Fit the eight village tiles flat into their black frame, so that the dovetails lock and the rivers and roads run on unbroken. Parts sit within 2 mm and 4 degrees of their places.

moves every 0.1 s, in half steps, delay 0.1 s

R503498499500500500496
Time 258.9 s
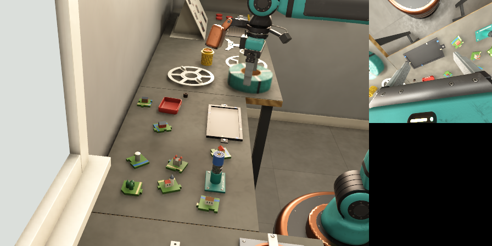C531 R560617524500600500470500405110

R490504492501500503500
R472514480502500508488
R446526466506502515500
R422538450507502520480
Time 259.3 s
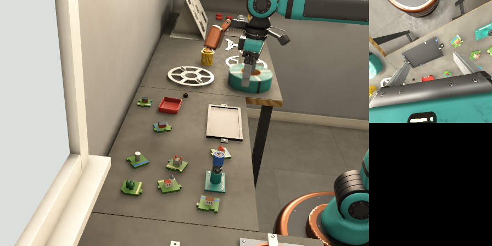C531 R557619523498600501470500405104

R405546441507504524500
R396552436508504527492
R392554434509504530500
R392552431509504530493
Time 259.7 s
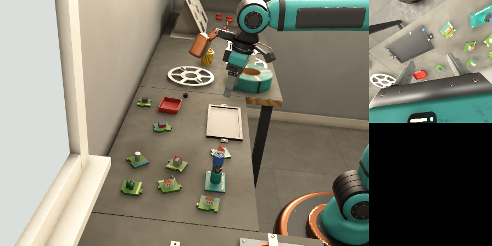C531 R542626514485599505468500405082

R392552431509504530500
R389552432509504530492
R389552432510502531500
R389552432510502531492
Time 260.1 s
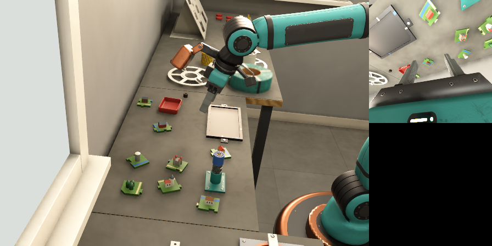C531 R524635503470595511466500406067

R392552431510502531500
R392552431510504528492
R392552431510504528500
R392550431510504528493
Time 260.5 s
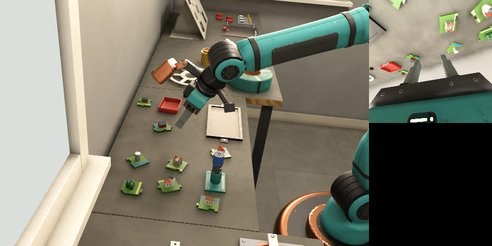C531 R507644492456588518464501407051

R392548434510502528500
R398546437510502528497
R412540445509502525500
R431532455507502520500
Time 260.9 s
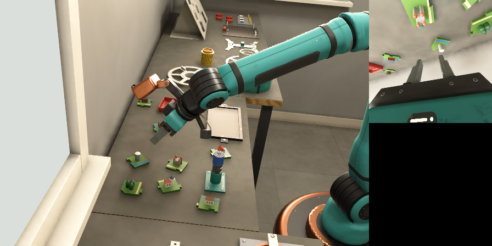C531 R489652482444580523462500408041

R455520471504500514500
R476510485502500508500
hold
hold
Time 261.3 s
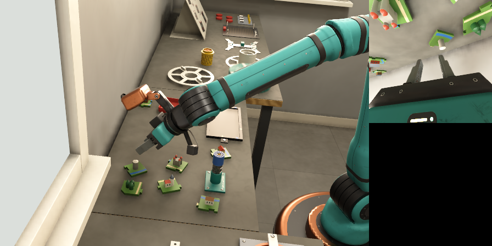C531 R482656477439575526461500408041

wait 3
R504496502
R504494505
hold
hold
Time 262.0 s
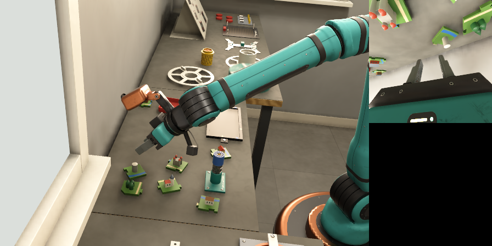C531 R482656477438574526461500408041

hold
R502496496
R500496479500508500500
R499498456500516500500
R494502435500522500500
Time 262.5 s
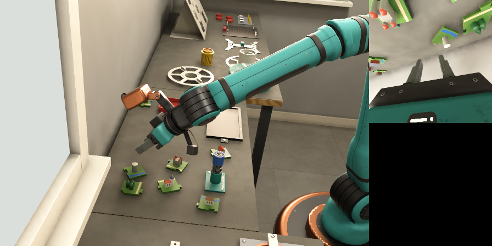C531 R482655476439574526461500408041

R491508429500524500500
R487526449500520500500
R479542475
R479552497500506500500
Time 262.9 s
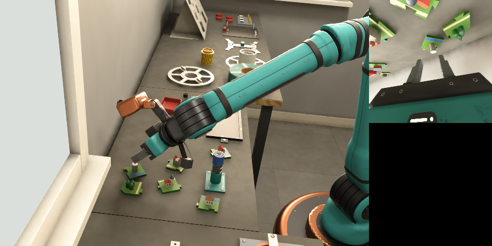C531 R480657466442574534450500414041

R480550507
R488534509
hold
hold
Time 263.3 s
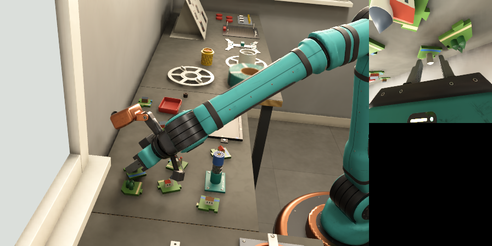C531 R477665466443574535447500415041

R502498501500500500488
hold
hold
hold
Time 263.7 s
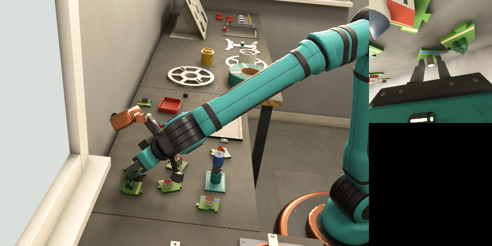C531 R477666466443574535447500415029

R502496501499500502471
hold
hold
hold
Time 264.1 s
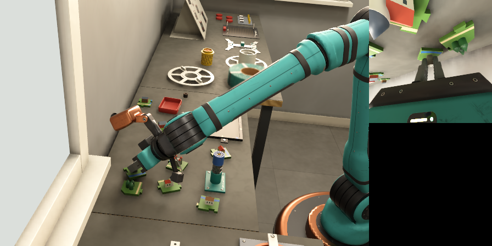C531 R477666466443574535447500415015

R502498501
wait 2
R502472501
R504446505
R518418521500494500500
R536410543500488500500
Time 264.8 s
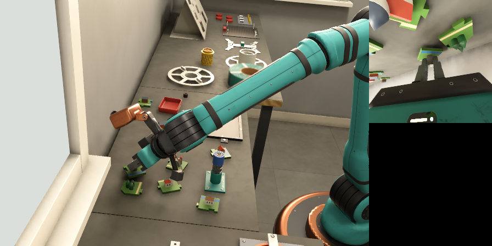C531 R476663466443574535447500415015

R557426570500480500500
R575454591500474500500
R586478604500470500500
R591488609500468500500
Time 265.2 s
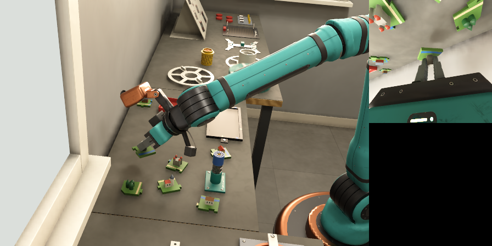C531 R484652475440574530455500411015

R592492610500468500500
R592492610500468500500
R592492610500468500500
R592492610500466500500
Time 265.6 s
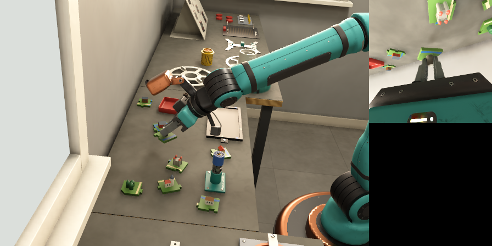C531 R496650491436575520470500405015

R590492606500468500500
R587492603502468501500
R585494599502470501500
R585494599502470501500
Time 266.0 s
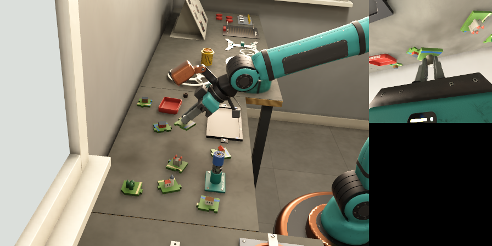C531 R512650510434575506490500400015

R587492600500470500500
R587492603500468500500
R591492605500466500500
R592492607500466500500
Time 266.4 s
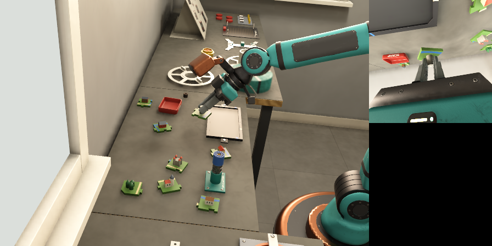C531 R526649527433574495507500400015

R593492608500466500500
R593492608500466500500
R591500605500468500500
R588510601500468500500
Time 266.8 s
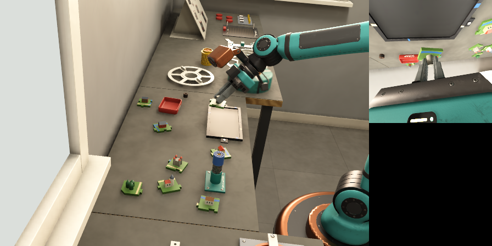C531 R541648544435574483525500403015

R575532584501474498500
R554556559501480498500
R532570533
R515572515
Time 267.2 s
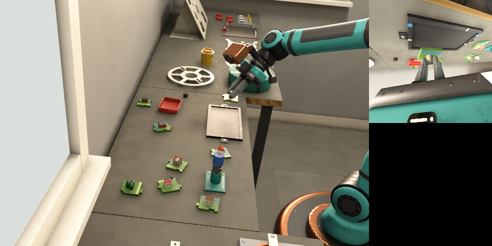C531 R553652559438574473540500408015

R507552504
R504530500
R503512499
hold
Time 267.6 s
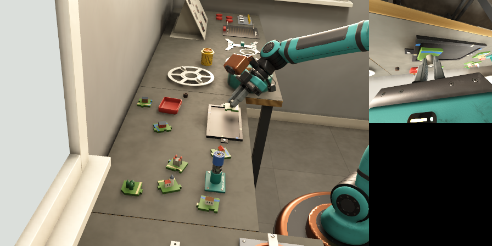C531 R554661561439574472542500409015

hold
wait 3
R502498496
R500498496
hold
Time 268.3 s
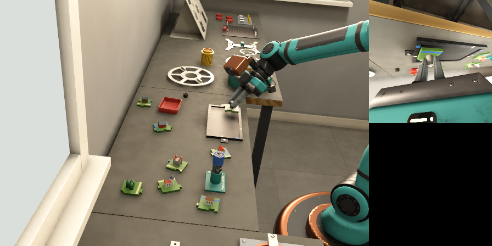C531 R554662561439574472542500409015

hold
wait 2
R503500499
R503504499
R503506499
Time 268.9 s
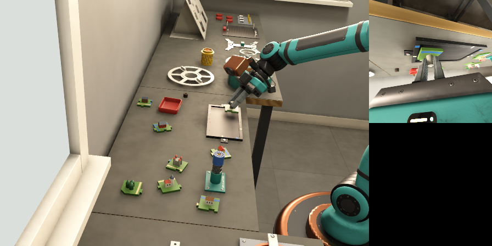C531 R554662560439574472542500409015

R503508499
R503508499
R501508498
R501508498
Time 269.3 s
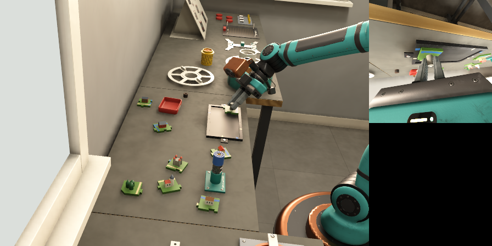C531 R555664560439574472542500409015

hold
hold
hold
hold
R503498499500500500515
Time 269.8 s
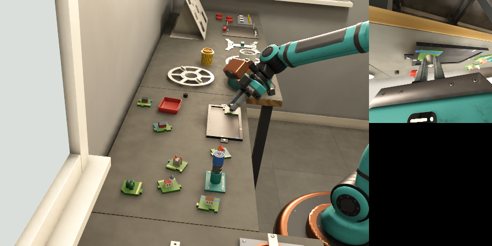C531 R554665560439574472542500409015

hold
hold
hold
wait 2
R501474498
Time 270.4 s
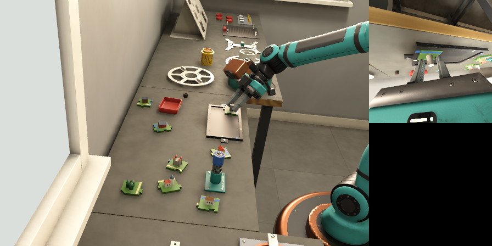C531 R555665560439574472542500409030

R497450496
R482426488
R461420476502500501503
R429440459502502501500
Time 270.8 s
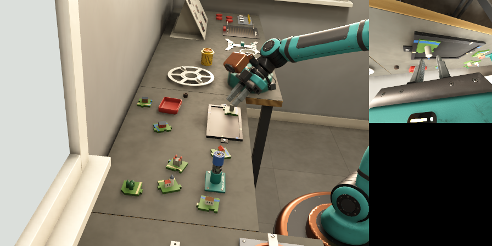C531 R553657559439574472542500409030

R403470444500504500503
R387494436500506500500
R380504432
R379506429500504500500
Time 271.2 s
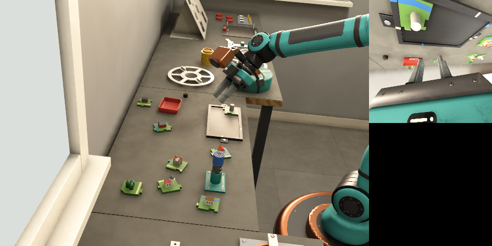C531 R538653551439575474540500408034

R379506429500504500504
R377506428499506502500
R379506429499506502500
R382506433499506502500
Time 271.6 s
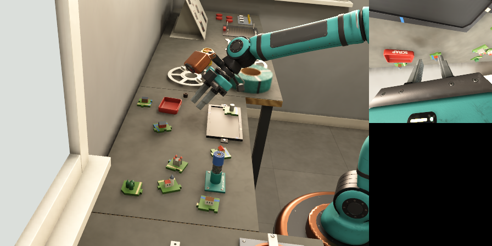C531 R518654540439575475537500407038

R389506437
R406506446501504503500
R429504459501502503503
R458502472
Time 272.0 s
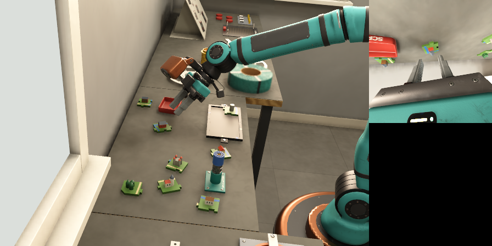C531 R501655530438575477535500406040

hold
hold
hold
hold
hold
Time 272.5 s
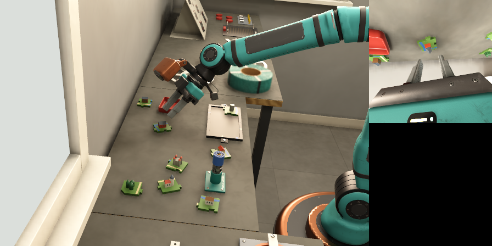C531 R497656528438575477535500406041

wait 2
R496510498
R489526496
R483540493
R479546493
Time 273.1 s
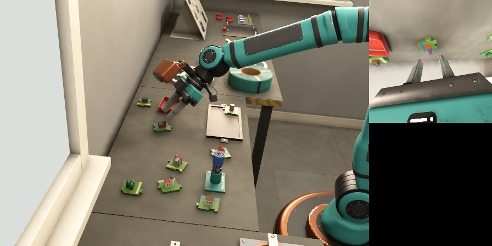C531 R496658528438575477535500406041

R482542492
R483534493
R491522495
hold
